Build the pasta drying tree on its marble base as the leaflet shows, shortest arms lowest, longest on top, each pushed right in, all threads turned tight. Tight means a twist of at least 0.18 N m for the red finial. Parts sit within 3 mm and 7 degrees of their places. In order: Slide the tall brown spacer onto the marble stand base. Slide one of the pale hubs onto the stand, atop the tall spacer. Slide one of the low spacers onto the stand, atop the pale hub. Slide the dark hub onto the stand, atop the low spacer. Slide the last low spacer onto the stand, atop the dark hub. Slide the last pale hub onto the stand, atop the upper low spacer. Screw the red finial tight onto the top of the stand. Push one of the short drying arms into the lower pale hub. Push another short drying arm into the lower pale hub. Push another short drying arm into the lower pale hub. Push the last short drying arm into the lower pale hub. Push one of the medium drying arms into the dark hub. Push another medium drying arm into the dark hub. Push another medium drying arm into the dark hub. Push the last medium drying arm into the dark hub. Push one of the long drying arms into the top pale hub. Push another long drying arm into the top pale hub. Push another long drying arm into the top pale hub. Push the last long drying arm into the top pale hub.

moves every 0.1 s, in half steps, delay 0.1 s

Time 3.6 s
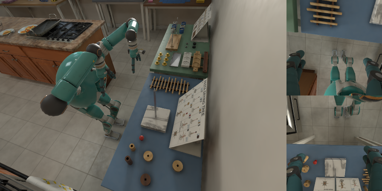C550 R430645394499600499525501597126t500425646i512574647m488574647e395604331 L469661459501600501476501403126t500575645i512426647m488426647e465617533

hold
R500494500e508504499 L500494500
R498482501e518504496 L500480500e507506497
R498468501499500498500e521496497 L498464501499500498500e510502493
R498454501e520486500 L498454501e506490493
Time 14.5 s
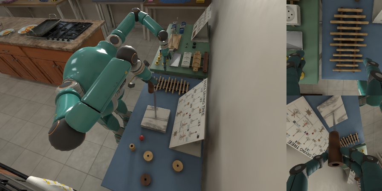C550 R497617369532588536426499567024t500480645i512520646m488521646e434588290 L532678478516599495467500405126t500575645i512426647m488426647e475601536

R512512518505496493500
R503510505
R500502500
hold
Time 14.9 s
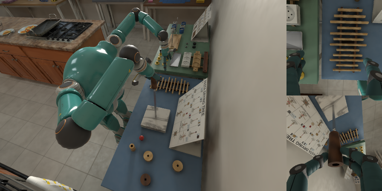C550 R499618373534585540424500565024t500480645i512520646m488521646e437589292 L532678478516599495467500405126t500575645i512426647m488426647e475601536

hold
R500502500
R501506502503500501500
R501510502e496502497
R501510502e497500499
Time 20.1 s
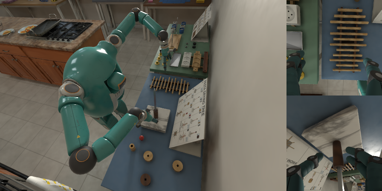C550 R491697361533586540425499566057t500463645i512536646m488538646e428624281 L532678478516599494467500405126t500575645i512426647m488426647e475601536

R477520378499504498500
R487512375504502495500
R487508375504502495500
R485508376501502497500
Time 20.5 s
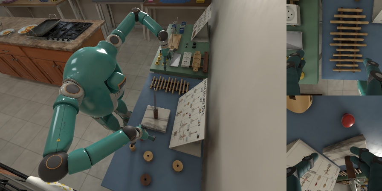C550 R485700335535585538427499568071t500455645i512543646m488544647e409617276 L532678478516599494467500405126t500575645i512426647m488426647e475601536

R486516382499502498500
R489526399499502498500e472498499
R495536439e500508500
R501538477e509518500
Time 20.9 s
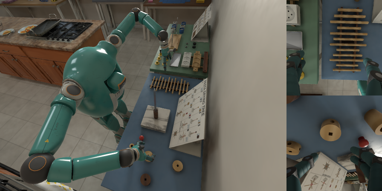C550 R482704310537585538428500570071t500455645i512543646m488544647e399615275 L532678478516599494467500405126t500575645i512426647m488426647e475601536

R502528499
hold
hold
hold
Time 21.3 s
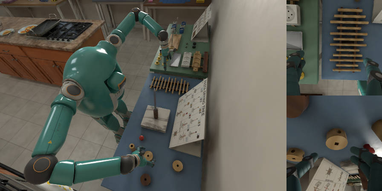C550 R483709307537585538428500570071t500455645i512543646m488544647e400618275 L532678478516599495468500405126t500575645i512426647m488426647e475601536

R497516504
R496534505
R496544505500498500500
R497544504
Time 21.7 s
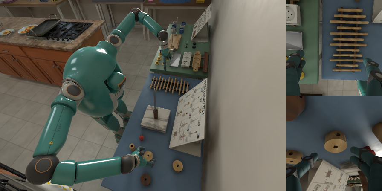C550 R482714308537585538428500569071t500455645i512543646m488544647e401621275 L532678478516599495467500405126t500575645i512426647m488426647e475601536

R498536501
R498524501
R500512500
hold
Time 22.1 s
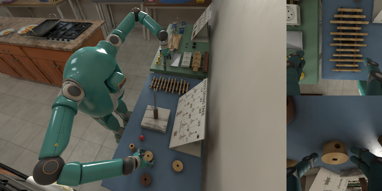C550 R481720308537585539428500569071t500455645i512543646m488544647e402624275 L532678478516599495467500405126t500575645i512426647m488426647e475601536

hold
hold
Rt500509500i500491500m500492500
Rt500512500i500488500m500488500
Rt500512500i500488500m500488500
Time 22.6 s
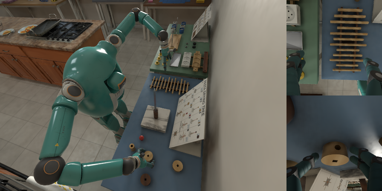C550 R482721308537585538428500569063t500459645i512539646m488541647e402625275 L532678478516599495468500405126t500575645i512426647m488426647e475601536

Rt500502500i500499500m500499500
Rt500504499i500498500m500498499
Rt500509498i500494499m500494499
Rt500512498i500491499m500491499
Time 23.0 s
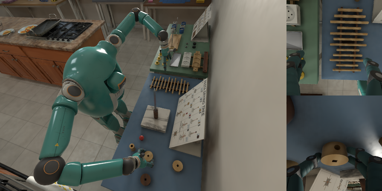C550 R482721308537585538428500569053t500465645i512535646m488535646e402625275 L532678478516599495468500405126t500575645i512426647m488426647e475601536

Rt500510498
R500488500t500512498i500489499m500490499
R501470502
R504444512501498502500i500490498m500490498
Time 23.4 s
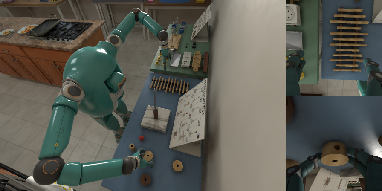C550 R482719308537585538428500569051t500466645i512533647m488534647e402624275 L532678478516599495467500405126t500575645i512426647m488426647e475601536

R512422530502492504500e500456500
R519410544502490504500
R523404556502488504500
R523402560502484504500
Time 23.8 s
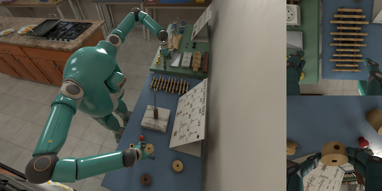C550 R485702315533585541424498565051t500466645i512533646m488534646e402616275 L532678478516599495468500405126t500575645i512426647m488426647e475601536

R525402564502484504500
R525404564504484503500
R524402562504482503500e536474508
R522400561503480501500e537470510
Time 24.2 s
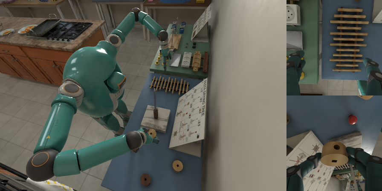C550 R490681329526585546417496556051t500466645i512533646m488534646e407611276 L532678478516599495468500405126t500575645i512426647m488426647e475601536

R521398559504478498500e537474510
R516398555502476495500e533476510
R511396553501474493500e532474512
R509396559500472491500e538472516
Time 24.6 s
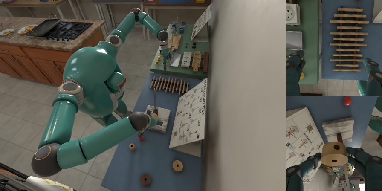C550 R494659341520584550409497541051t500466645i512533646m488534646e414605278 L532678478516599495467500405126t500575645i512426647m488426647e475601536

R510406569499472494500e555474522
R514416581498474496500e571476530
R519418585497476499500e577472538
R520430587498478501500e582474547
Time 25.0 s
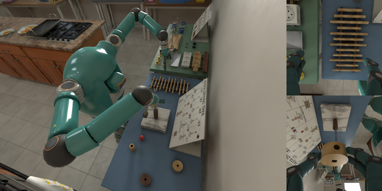C550 R496639357513584552402502522051t500466645i512533646m488534646e425599283 L532678478516599495468500405126t500575645i512426647m488426647e475601536

R521440586499480503500e580476552
R516466567501484502500e560484543
R508508536501490502500
R504524512
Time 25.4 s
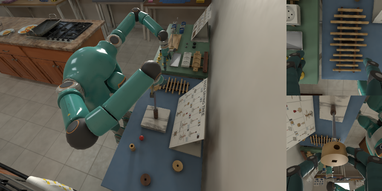C550 R500629373504585553400500509051t500466645i512533646m488534646e441594293 L532678478516599495468500405126t500575645i512426647m488426647e475601536

hold
hold
hold
hold
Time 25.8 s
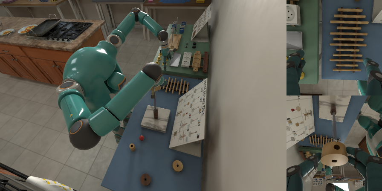C550 R500632373504585553400500508051t500466645i512533646m488534646e443595293 L532678478516599495467500405126t500575645i512426647m488426647e475601536

R500504500498502501500
R497506499496502500500
R496508502496502500500
R496510502496504500500
